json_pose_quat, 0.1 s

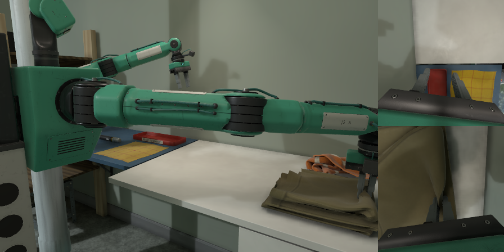R 537 -842 58, -1 2 -100, 16 -99 -2, 9. L 712 -7 336, 9 -22 -97, -99 5 -10, 50. Base. Camera -281 -897 383, 74 64 -19, 65 -76 0
{"right": {"position": [0.537, -0.842, 0.058], "rotation": [0.012, -0.997, -0.078, 0.005], "gripper": 0.009}, "left": {"position": [0.712, -0.007, 0.336], "rotation": [0.045, 0.681, -0.723, 0.110], "gripper": 0.050}, "base": [0.000, 0.000, 0.000]}

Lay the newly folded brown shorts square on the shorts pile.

{"right": {"position": [0.537, -0.842, 0.057], "rotation": [0.014, -0.997, -0.078, 0.007], "gripper": 0.005}, "left": {"position": [0.713, -0.008, 0.336]}}
